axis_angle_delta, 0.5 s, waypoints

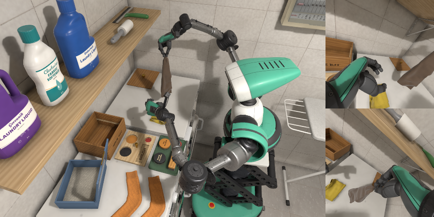R 546 -214 386, 0 0 -100, 100 -1 0, 0, tips 15 37 126, 24 49 125, 6 48 126, -10 43 56, -22 42 51. L 533 -3 197, 1 -85 -52, -100 -1 0, 36, tips 15 -22 124, 24 -72 125, 6 -72 126, -10 -40 66, -22 -39 59. Base. Camera 243 861 1043, 20 -69 -70, -96 -28 0

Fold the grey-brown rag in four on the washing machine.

right position: 0.0 0.0 0.0; thumb: 0.1 1.8 -0.6; index: -0.2 -0.6 -0.2; middle: -0.1 -0.8 -0.4; ring: 0.0 0.0 0.0; little: 0.0 0.0 0.0
left position: 0.0 0.0 0.0; gripper: 3.6; thumb: 0.0 0.0 0.0; index: 0.0 0.0 0.0; middle: 0.0 -0.1 0.0; ring: 0.0 0.0 0.0; little: 0.0 0.0 0.0
